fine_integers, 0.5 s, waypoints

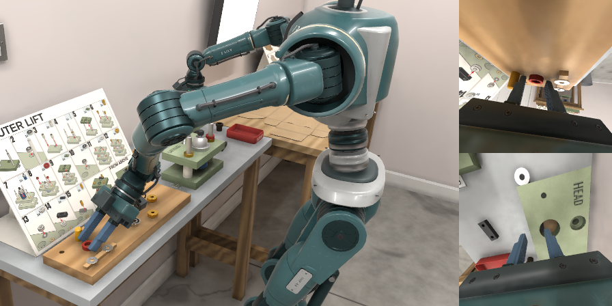R 512 -366 55, 0 0 -100, 98 -17 0, 35. L 488 371 18, 37 61 -70, -86 50 -1, 38. Base. Camera -30 1163 687, 23 -88 -43, -96 -28 7
51198,-36627,5518,-24052,-20165,23,3514,48770,37058,1786,-12031,20768,4916,3750,0,0,0

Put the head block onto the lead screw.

51184,-36619,5544,-24054,-20163,23,3515,48819,37106,1788,-12039,20767,4913,0,-4,1,0
